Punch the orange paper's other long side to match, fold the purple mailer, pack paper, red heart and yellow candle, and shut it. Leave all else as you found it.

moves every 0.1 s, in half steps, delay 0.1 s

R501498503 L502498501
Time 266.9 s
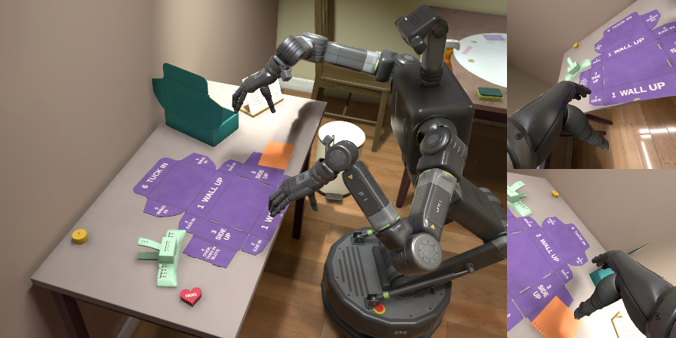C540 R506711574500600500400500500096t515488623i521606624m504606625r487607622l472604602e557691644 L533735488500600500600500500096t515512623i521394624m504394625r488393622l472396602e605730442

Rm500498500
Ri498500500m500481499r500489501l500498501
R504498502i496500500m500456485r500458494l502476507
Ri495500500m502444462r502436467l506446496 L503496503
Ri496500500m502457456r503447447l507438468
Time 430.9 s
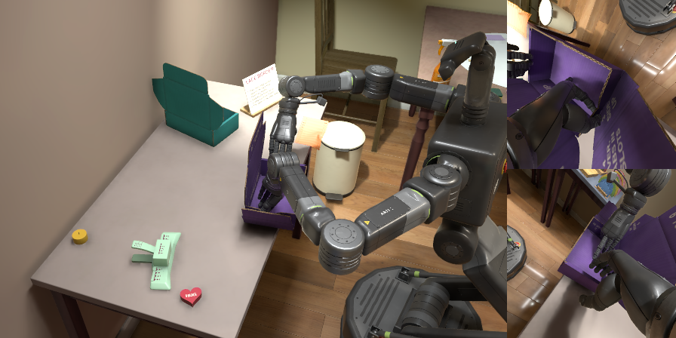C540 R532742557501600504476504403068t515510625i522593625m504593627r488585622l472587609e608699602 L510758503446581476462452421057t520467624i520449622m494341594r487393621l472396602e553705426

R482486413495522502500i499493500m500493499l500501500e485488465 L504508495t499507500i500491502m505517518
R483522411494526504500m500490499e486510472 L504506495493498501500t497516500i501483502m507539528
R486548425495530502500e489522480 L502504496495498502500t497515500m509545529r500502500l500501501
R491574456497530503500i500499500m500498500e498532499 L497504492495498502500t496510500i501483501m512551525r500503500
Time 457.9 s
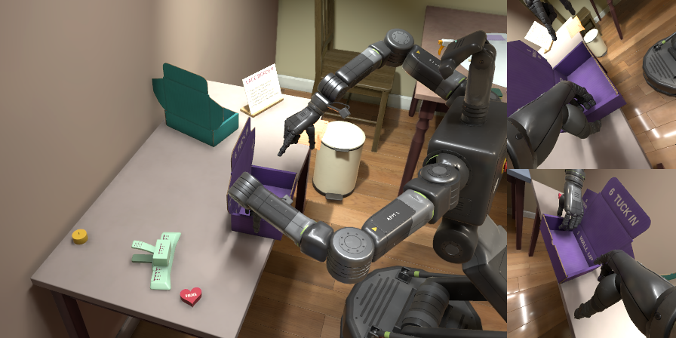C540 R540733551492600496410491458070t515489623i515605624m506544575r490540566l479539560e623676617 L509754491499600493474493404031t515476624i521430625m504430625r487429621l473427610e557705421

R547504513499524517500t500516501i500489501 Li500505500m500505500r500504500
R560506514497528521500t500512500i500488501 L504496500t500496500i500505500m500506500r500504500l500505500
R566506515496532523500t500510500i500489500 Lt500496500i500505500m500506500r500504500l500505500
R566506515495532522500t500512500i500488500e528510530 Lt500496500i500505500m500506500r500504500l500505500
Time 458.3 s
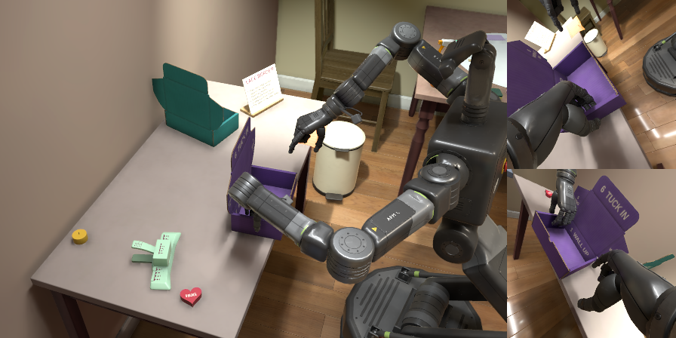C540 R549734554480598498406480474046t515506624i515591626m506544575r490540566l479539560e630673622 L509754491499600493474493404019t515471624i521437625m504438626r487435621l473433610e557705420

R564506514494534524500t500515500i500489500 Lt500496500i500505500m500506500r500504500l500506500
R562508517496534524500t500512500i500489500 Lt500496500i500505500m500506500r500504500l499506500
R558508522497532525500t500509500i500488500 Lt500496500i500505500m500506500r500504500l499506500
R551512532497530525500t500508500i500488500 L501496503t500496500i500506500m500506500r500504500l500506500
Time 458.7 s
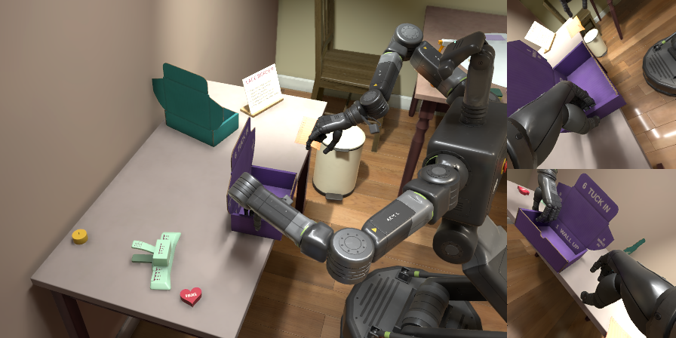C540 R560736557464593501407464495024t515521625i515577626m506544575r490540566l479539560e633678627 L509754491499600493474493404009t515467625i521443626m504444626r487439621l472440610e557706420

R541520556498526528500t500500499i500496499e519546526 L498496514t500501500i500506500m500501499r500504500l500506500
R529530581502522529500t501514497i501485497m500500498r500500498l500500498e537554539 L492498532500502500500t500498499i500502499m501503498r500505500l500506500
R519538603505518528500t500502500i500496500m500499500r500501500l500499500e558560551 L487498553500504500500t501483494i499506497m501505497r500510500l500506500
R515542612505516528500t501509498i501491498m500500499r500500499l500500499e571566552 L483498567500506500500t503468487i499512494m501509496e463500553
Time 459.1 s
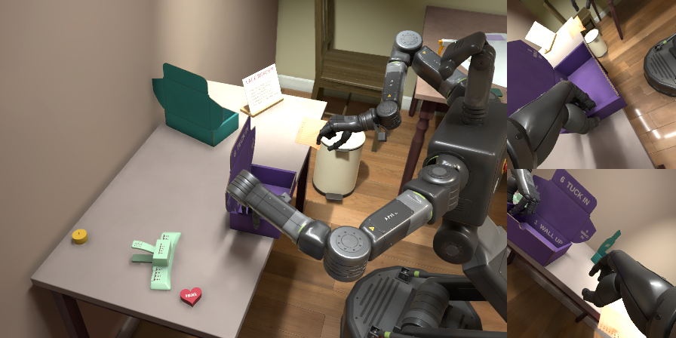C540 R565741571448585508416447509008t515531623i516564624m506544573r490540565l479539559e640688635 L508754496499600493473493404007t515468625i521446625m504446625r487446622l472447610e554706425

R521544613506516529500t502519494i503481494m500500497r500501498l500501498e582568552 L480496574499506502500t505460481i499518492m501511495r501508498l501503499
R535542612506514529500t500501500i500499500m500501500r500500501l500501500e594568545 L480496574499506502500t504463482i499519491
R548540607506514529500t500506499i500495499m500500499r500500499l500500499e602564537 L480496574500506500500i500521490m500511495r501505498l500501499
R553542605506514529500t499487504i498513504m500500502r500500502l500500501e613572532 L480498572500506500500i502523489m500511494r501503499
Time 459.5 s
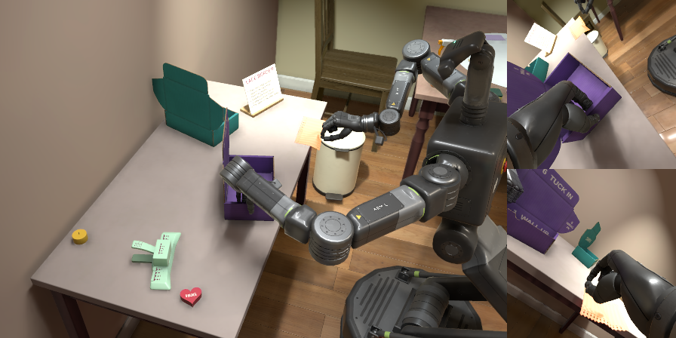C540 R570749593434574516428432515000t516537622i517558623m506544573r490540565l478540558e658701644 L503754510499600493469493405003t518463624i519444626m505447625r488452621l473450609e547707437

R551542600506514529500m500500502r500500501l500500501e612574520 L480496572499506502500t501466482r500501500
R547542594507514527500e598562512 L481498571499506502500
R534530575505510522500e567538502 L483498561
R521520551504506515500e538520499 L487502543502504501500t500465482i498522490r501503499
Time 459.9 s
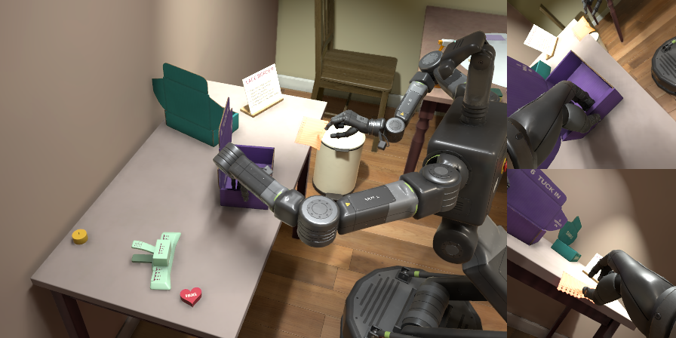C540 R578756611424561525442420518012t515528625i516566625m506544575r490540566l478540559e676712647 L499754523498600493466493406003t518464624i522444626m505447625r487451621l473451609e542707450

R510508526502504510500e515510500 L492502523
R505502509 L499500508
hold
hold
